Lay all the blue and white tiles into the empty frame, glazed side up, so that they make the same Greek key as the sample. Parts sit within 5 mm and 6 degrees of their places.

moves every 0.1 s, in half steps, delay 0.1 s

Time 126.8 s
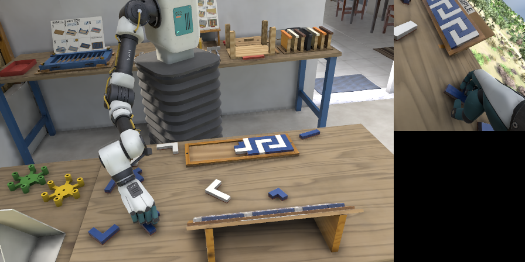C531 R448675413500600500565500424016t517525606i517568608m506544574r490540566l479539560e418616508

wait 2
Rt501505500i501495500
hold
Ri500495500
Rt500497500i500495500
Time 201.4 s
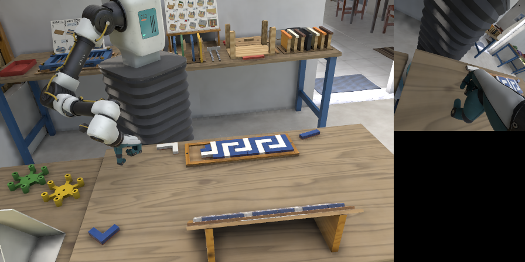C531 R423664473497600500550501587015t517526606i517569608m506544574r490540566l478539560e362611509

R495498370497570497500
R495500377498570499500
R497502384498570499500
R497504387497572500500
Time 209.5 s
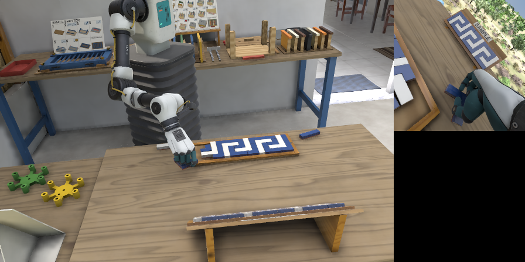C531 R480664467500600500548500412008t518530607i518562608m507545563r490543556l478541551e413623545

R556506577499558502500
R541514556500542503500
R525518535502526501500
R510514516500512500500
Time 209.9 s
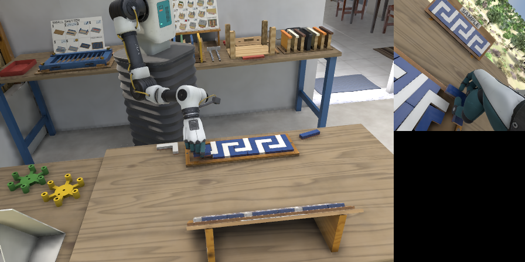C531 R490666481500600500512500401008t518530607i518562608m507545563r490543556l478541551e431630562

hold
R500500503
hold
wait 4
R500502500
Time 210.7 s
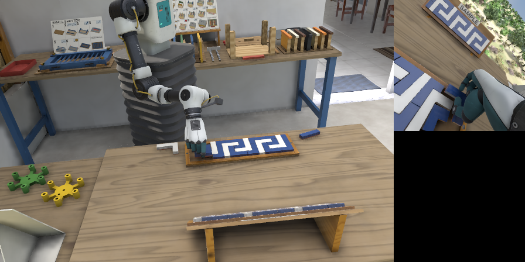C531 R491667482500600500509500400008t518530607i518562608m507545563r490543556l478541551e433631564

hold
hold
hold
R499502502501502498500
R499504502504504495500
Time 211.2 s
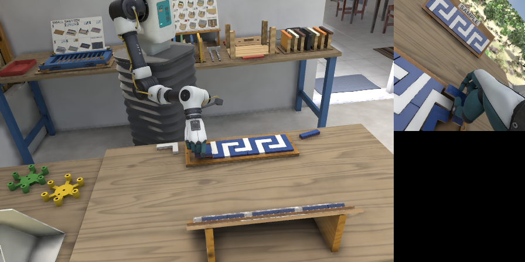C531 R491667482500600500509500400008t518530607i518562608m507545563r490543556l478541551e433631564

R499508502504502495500
R502510501
R502512501
R502510501
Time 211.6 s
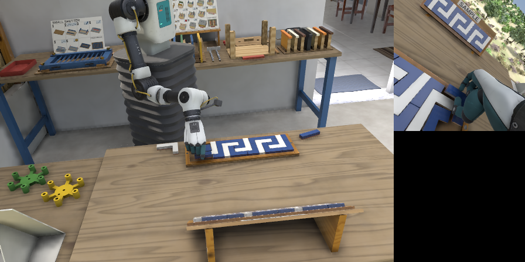C531 R491669482503600502508502400008t518530607i518562608m507545563r490543556l478541551e432631564

R500508506
R501506508
R501506508
R500508506
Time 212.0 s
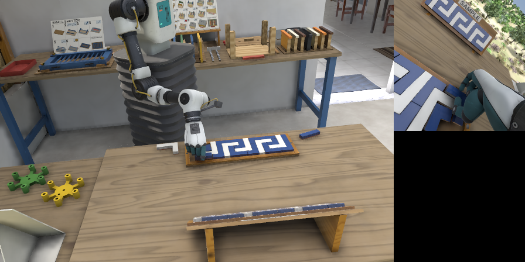C531 R491671483503600502508502400008t518530607i518562608m507545563r490543556l478541551e432631564

R500508503
R503506503
hold
R503502503
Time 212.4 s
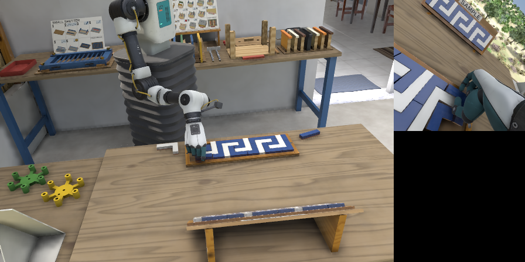C531 R491672483503600502508502400008t518530607i518562608m507545563r490543556l478541551e432631565

hold
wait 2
Rt499506497i501493497
Rt501500500i500499500
Rt500498500i500502500
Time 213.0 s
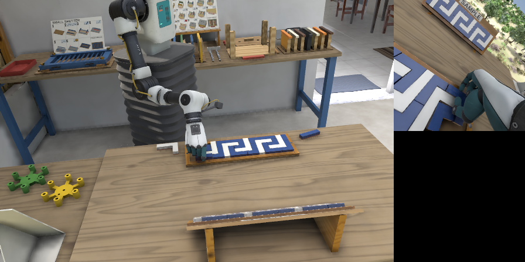C531 R492672483503600502508502400008t517530607i518562608m507545563r490543556l478541551e433631565

Rt500495501i500505500
Rt499495500i499507500m500499503r500499502l500499501
Rm500499506r500496504l500498505
Rt500499499m500500506r500499505
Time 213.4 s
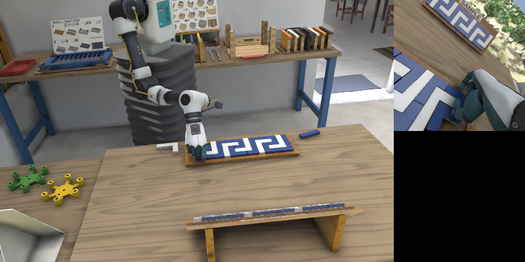C531 R491672483503600502508502400015t517526607i517567608m507544564r490543556l478541551e433631565

Ri500500499m500500506r500499503
R500494503m500500505r500501504l501500502
R500480503
R487468512m500500502r500501503l501500502
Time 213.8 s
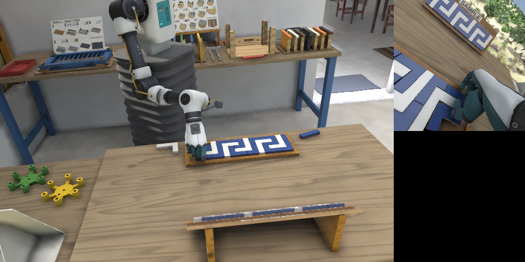C531 R491671483503600502508502400016t517525607i517568607m507544573r490541562l478539556e433631565

R463464534r500500502l500500502
R430474561499502502500
R397486586499500504500r500499501l500500502
R387500595499500504500r500499501
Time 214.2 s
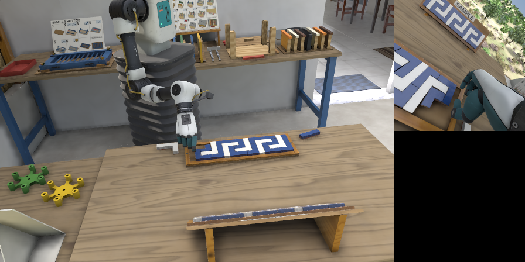C531 R483665490503600501507501400016t517525606i517568607m507544574r490541565l478539558e424633569

R395508589
R420516569499500502500
R448524545
R471526525
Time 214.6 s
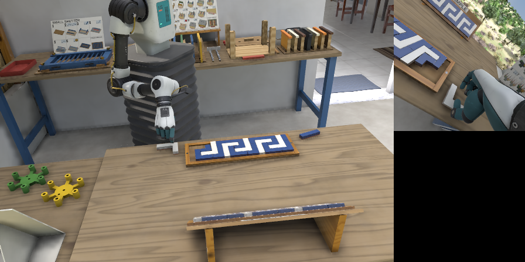C531 R460666509501600500507500400016t517525606i517568607m507544574r490540566l479539560e400633584

R491514511
hold
hold
hold
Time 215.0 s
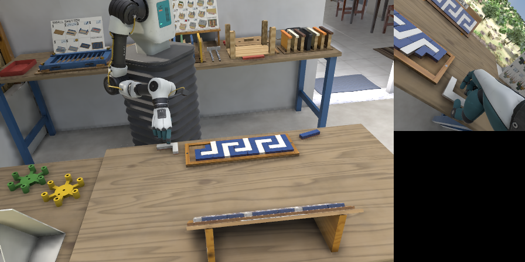C531 R458668511501600500507500400016t517525606i517568607m507544574r490540566l479539560e395632588

hold
R500512500
R502522501
R502526501
R502528501
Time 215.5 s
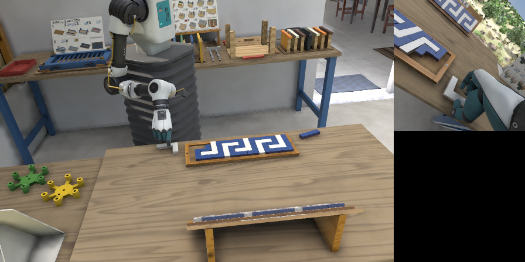C531 R458671511500600500507500400016t517525606i517568607m507544574r490540566l479539560e395632588

R502524501499500502500
R502516501
R502508501
hold
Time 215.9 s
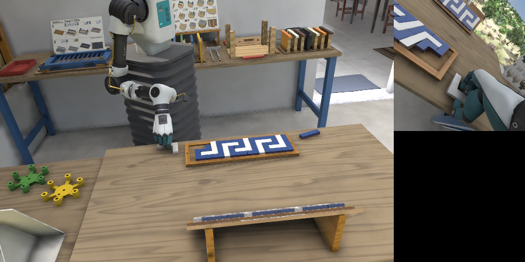C531 R458675511500600500507500400016t517525606i517568607m507544574r490540566l479539560e396633589

hold
hold
Rt500505500i500495501
hold
Ri501495500
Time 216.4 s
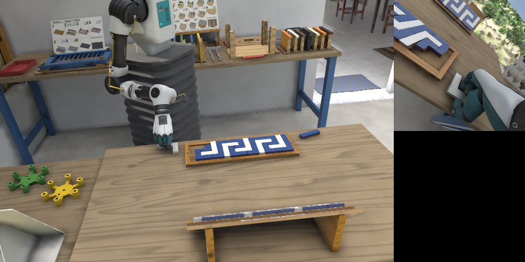C531 R458676511500600500507500400015t517526607i517567608m507544574r490540566l479539560e396633589

Rt500499500i501494500
Rt500497500i501497500
Rt500502499i500496498l500500499
Rt501509497i501494496m500500497r500500497l501500497
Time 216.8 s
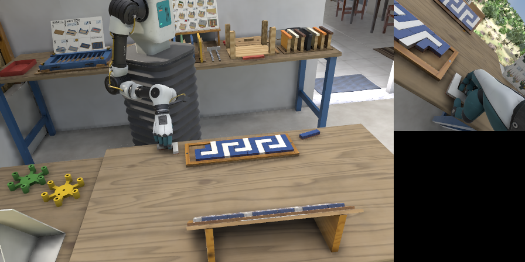C531 R458675511500600500507500400011t517527607i518561609m507544574r490540566l479539560e396633589

Rt501512495i502491494
R502490501m500500497r500500497l501501497
R502470501t501512495i502488494m500500497r500500497l501500498
R507456498500492500500m500500497l500500498
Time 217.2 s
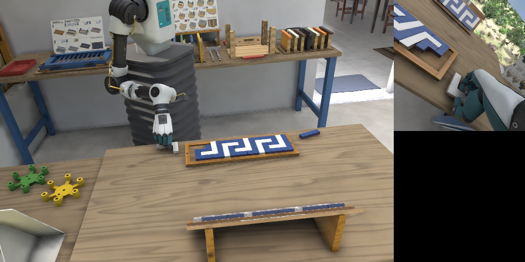C531 R458674511500600500507500400008t518530606i519562608m507544570r490540562l479540556e396633589

R515454492500476500500m500500497r500500497l500500498
R524466484500458500500m500500497l500500498
R532480478500440500500m500500497r500501497l500501498
R538490474500428500500
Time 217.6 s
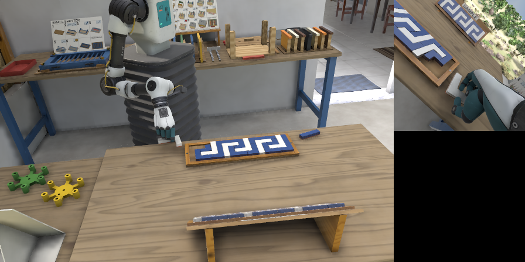C531 R461665509500600500530500405008t518530607i518562608m507544566r490540559l479540553e392631583

R539494473500424500500t500512494m500500497l500501498
R539496473500424500500m500501498r499501498
R539498473501424498500
R540500471501426498500
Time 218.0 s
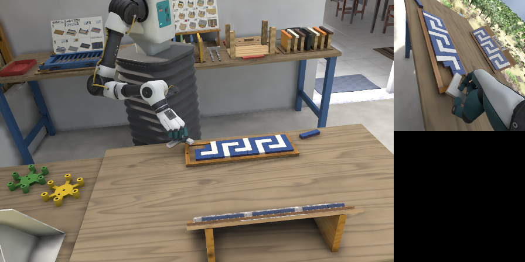C531 R469664503499600500576500435008t518530607i518562608m507545563r490542557l478541551e385624564

R540504471501426498500
R538506474501428498500
R534506476500436500500
R527510481498450499500
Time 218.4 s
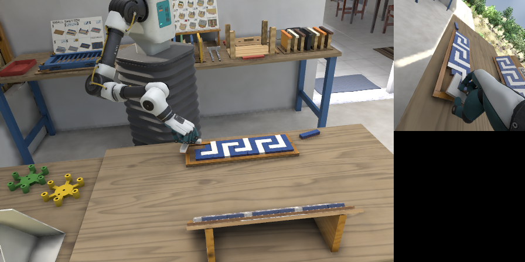C531 R477665496499600500599501484008t518530607i518562608m507545563r490542556l478541551e389619549

R519516490500468497500r500502500l500501500
R510516495501482498500
R503508500
hold
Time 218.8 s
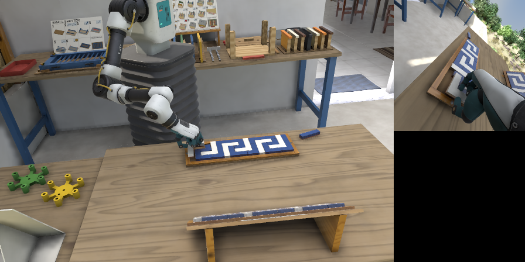C531 R481668494500600500600500506008t518530607i518562608m507545563r490543556l478542551e398619544

hold
hold
R502502501502498501500
R502502501503498503500
R502506501503498503500
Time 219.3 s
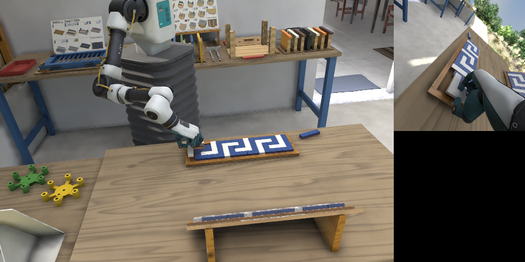C531 R480668494500600501600500506008t518530607i518562608m507545563r490543556l478542551e398619544

R502510501
R502510501
R502510501
R502508501
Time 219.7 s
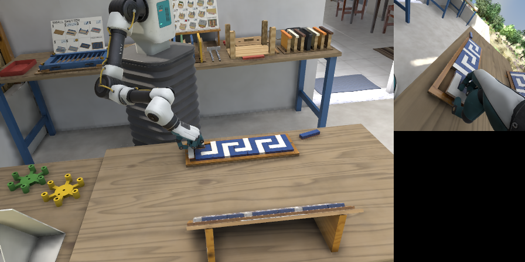C531 R481669494499600502600501507008t518530607i518562608m507545563r490543556l478542551e400620544

R507506501
R509506502
R506508502
R502508501
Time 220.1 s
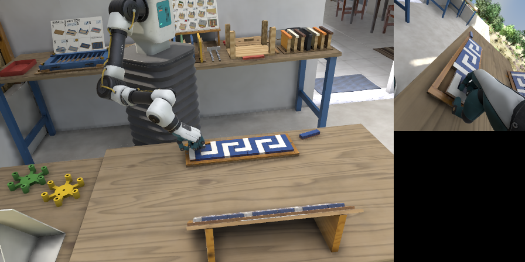C531 R482671494499600502600501507008t518530607i518562608m507545563r490543556l478542551e402621545

hold
R503502500
hold
hold
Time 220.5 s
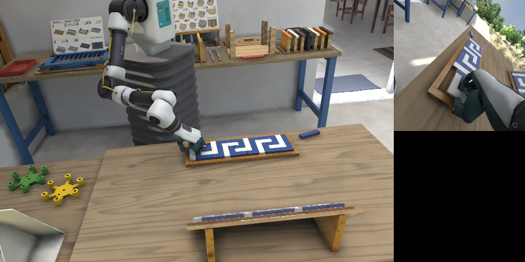C531 R482672494499600502600501507008t518530607i518562608m507545563r490543556l478542551e403621545

hold
Rt500506497i501493497
Rt500499500i500499500
Rt500498500i500502500
Rt500496500i500505500
Rt499496500i499508500m500499503r500499502l500499501
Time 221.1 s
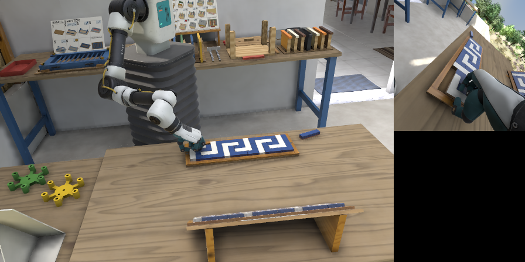C531 R482672494499600502600501507009t518529607i518562608m507545563r490543556l478542551e403621545

Rm500499506r500498506l501498505
Ri499504499m500500506r500499504l500499503
Rt500500499m500500506r500497504l501498503
R499496502i500500499m500500505r500498504l501498503
